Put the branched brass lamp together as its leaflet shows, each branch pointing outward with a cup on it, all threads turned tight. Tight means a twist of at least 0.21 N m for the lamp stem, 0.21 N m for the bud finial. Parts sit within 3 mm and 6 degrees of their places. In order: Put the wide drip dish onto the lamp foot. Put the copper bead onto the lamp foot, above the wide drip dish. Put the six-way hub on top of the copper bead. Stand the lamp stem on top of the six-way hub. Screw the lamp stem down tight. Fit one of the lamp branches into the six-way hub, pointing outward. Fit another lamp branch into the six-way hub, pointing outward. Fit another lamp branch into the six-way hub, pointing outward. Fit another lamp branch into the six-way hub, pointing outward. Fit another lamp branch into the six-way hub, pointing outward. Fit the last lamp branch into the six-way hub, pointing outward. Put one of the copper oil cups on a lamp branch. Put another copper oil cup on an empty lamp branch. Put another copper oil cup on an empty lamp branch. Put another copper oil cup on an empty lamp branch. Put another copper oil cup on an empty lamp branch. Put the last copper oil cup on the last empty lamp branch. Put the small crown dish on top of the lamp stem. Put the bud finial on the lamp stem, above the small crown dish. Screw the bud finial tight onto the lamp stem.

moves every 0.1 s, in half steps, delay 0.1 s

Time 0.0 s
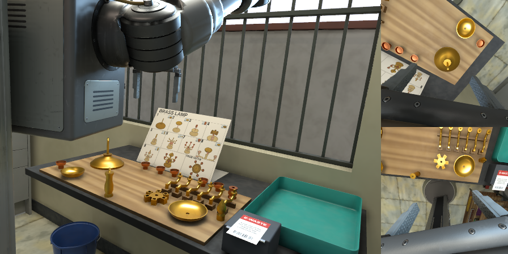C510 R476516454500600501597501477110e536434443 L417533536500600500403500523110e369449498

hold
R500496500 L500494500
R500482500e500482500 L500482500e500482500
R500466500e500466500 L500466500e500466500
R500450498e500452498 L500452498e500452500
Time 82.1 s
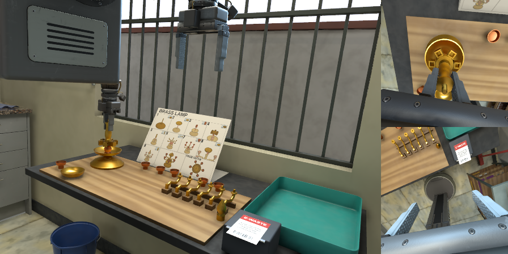C510 R505493416500600501574500433110e552411378 L413563552500600500568500427026e365465528

L500500500500616500500
L500500498500616500500
L500500498500614500500
L500500498500614500500e508478500
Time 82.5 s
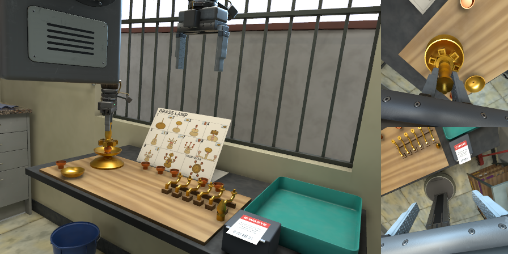C510 R505493416500600501574500433110e552411378 L413563552500600500495500400026e366462528

L500500498500614500500
L500500498500608500500
L500500498500568500500
L500500498500528500500
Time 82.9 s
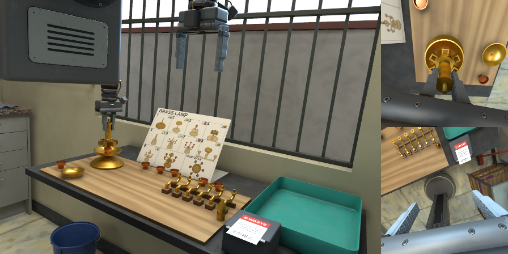C510 R505493416500600501574500433110e552411378 L413563552500600500428500430026e368459529

hold
hold
L500500498500500500514
hold
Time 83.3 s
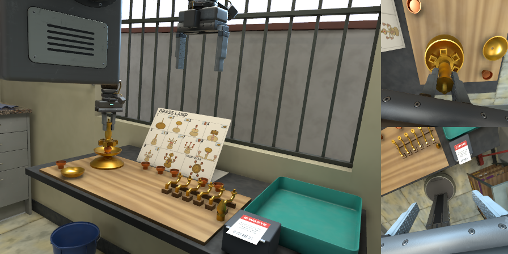C510 R505493416500600501574500433110e552411378 L413563552500600500425500434026e368458529

hold
hold
L500500502500492500500
L500500502500456500500
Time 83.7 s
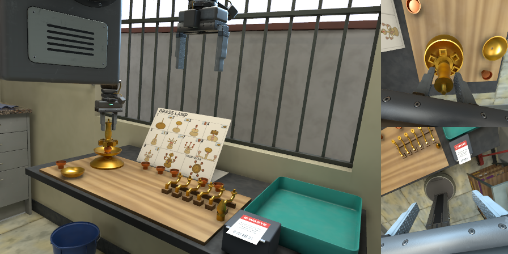C510 R505493416500600501574500433110e552411378 L413563552500600500425500434040e368458529

L500500500500416500500
L500500500500392500500
L500500500500388500500
L500500500502386500500
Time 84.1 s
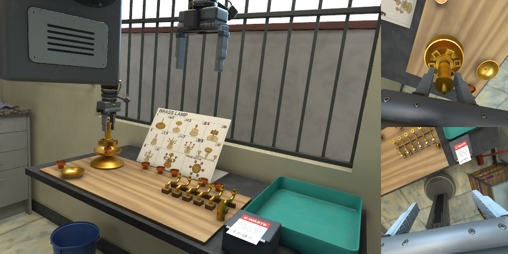C510 R505493416500600501574500433110e552411378 L413563552500600500473500404040e367461529

L500500500502388500500e494512500
L500500500500386500500
L500498500500388500500
L500500500500388500500
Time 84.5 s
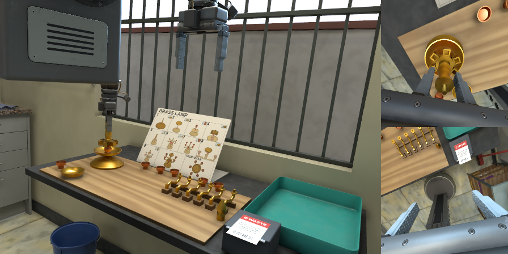C510 R505493416500600501574500433110e552411378 L413563552500600500549500413040e366463528

L500500500500388500500
L500500500500388500500
L500500500500394500500e498508499
L500500498500430500500
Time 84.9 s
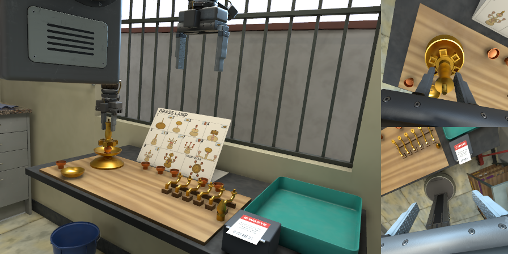C510 R505493416500600501574500433110e552411378 L413563552500600501596500472040e364467528

L500498498500470500500
hold
L500500500
hold
L500500500500500500460
hold
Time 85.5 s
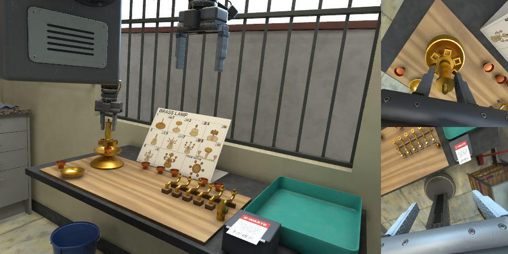C510 R505493416500600501574500433110e552411378 L413563552500600500600500494040e364467528

hold
hold
hold
hold
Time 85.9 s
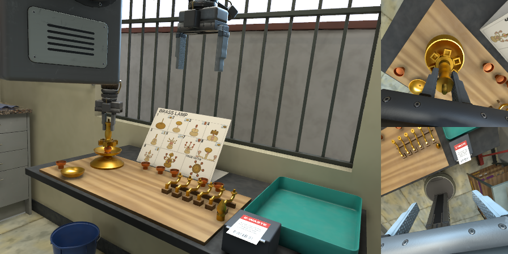C510 R505493416500600501574500433110e552411378 L413563552500600500600500494026e364467528

L500500500500526500500
L500500500500574500500
L500500500500610500500
L500500500500622500500
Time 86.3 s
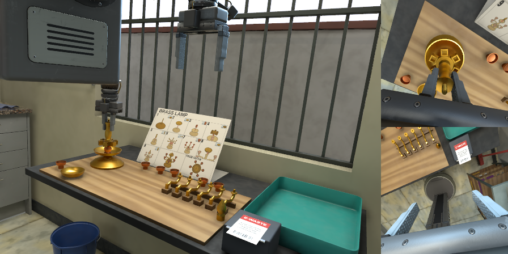C510 R505493416500600501574500433110e552411378 L413563552500600500593500463026e364467528

L500500500500626500500
L500500500500626500500e509476502
L500500498500626500500
L500500498500626500500
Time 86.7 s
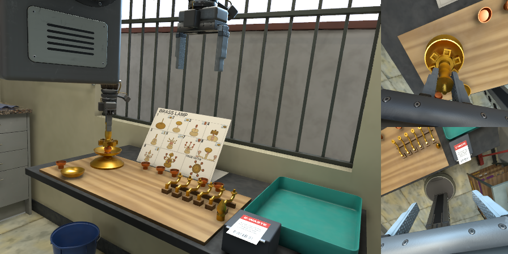C510 R505493416500600501574500433110e552411378 L413563552500600500531500405026e366464528

L500500498500612500500
L500500498500588500500
L500500498500564500500
L500500498500548500500
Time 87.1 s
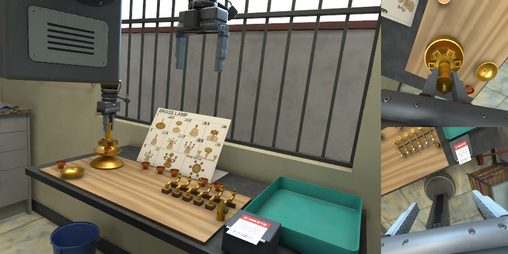C510 R505493416500600501574500433110e552411378 L413564552500600500463500407026e367461529

L500500500500534500500
L500500500500518500500
L500500500500508500500
hold
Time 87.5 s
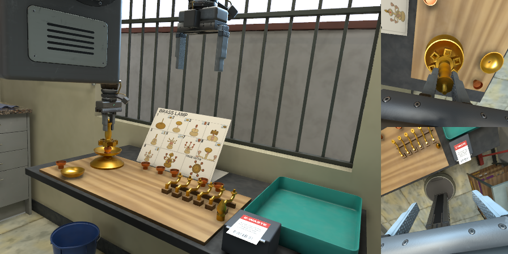C510 R505493416500600501574500433110e552411378 L413564552500600500447500415026e368460529

hold
L500500498500504500514
hold
hold
hold
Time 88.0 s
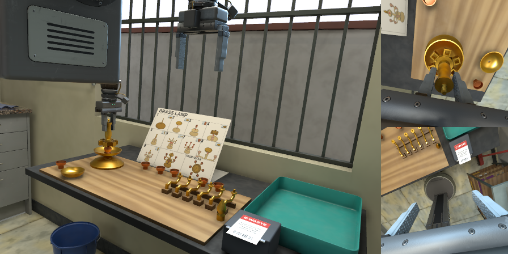C510 R505493416500600501574500433110e552411378 L413564552500600500446500416040e368460529

L500490500
L500474500
L500458500
L498446500
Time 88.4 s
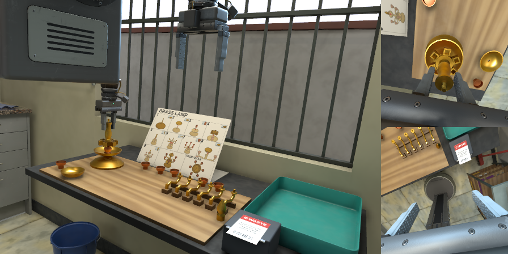C510 R505493416500600501574500433110e552411378 L413561552501600500445500416040e367459529

L498436500
L500428500
L500440500
L500468498
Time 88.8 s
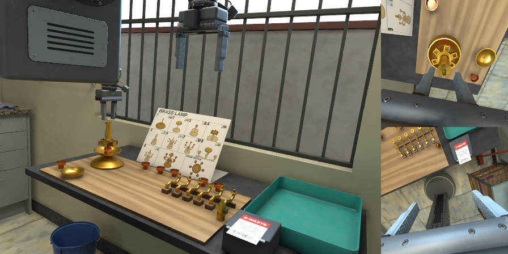C510 R505493416500600501574500433110e552411378 L413549552501600500445500416040e364452528

hold
hold
hold
L500500500
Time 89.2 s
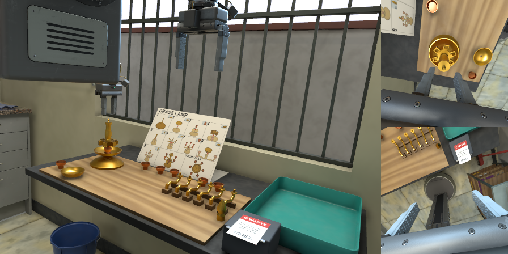C510 R505493416500600501574500433110e552411378 L413545552501600500445500416040e363450528

hold
B500500493
B500500481
L504500499 B500500466
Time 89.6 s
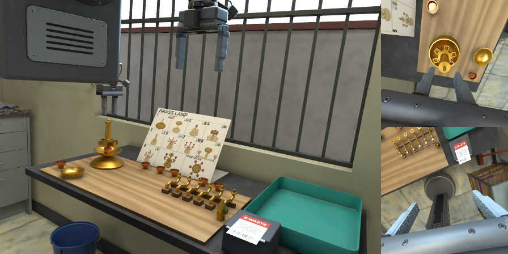C510 R505493415500600501573500432110e552411378 L415545552501600500444500417040e364450528

L506498499 B500500454
R505500495 L508498498 B500500443
B500500433
R501500496 B500500427
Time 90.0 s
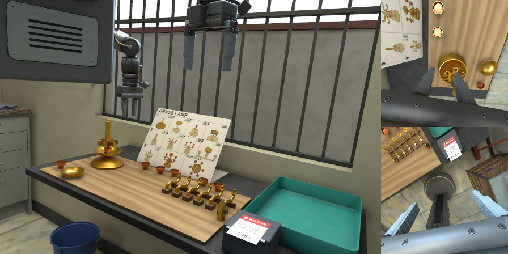C510 R510493402500600501563500422110e551411361 L440545551501600500433500426040e383450533

L500498498 B500500423
R500500498 B500500422
B500500423
B500500428
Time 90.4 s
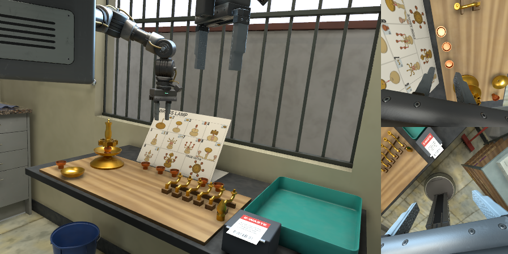C510 R513493380500600501545500410110e544411331 L478545541500600499418500442040e418450537

B500500435
B500500445
B500500455
L497502503 B500500469
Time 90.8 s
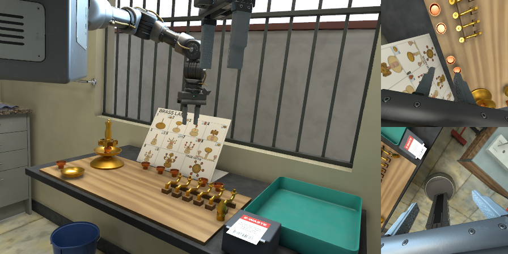C510 R512493362500600501528501404110e533411307 L506545527500600500409500458040e448450533

R499500504 L497502503 B500500483
R500500506 L495502505
hold
hold
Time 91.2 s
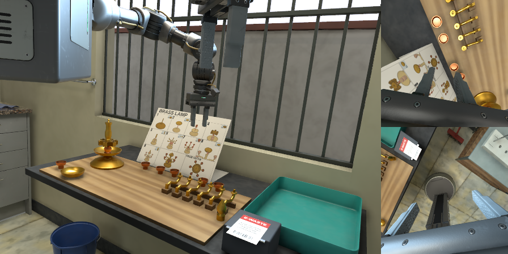C510 R511493359500600501523501403110e529411301 L512545523500600500407500462040e457450531

hold
hold
hold
L493504489500490500486
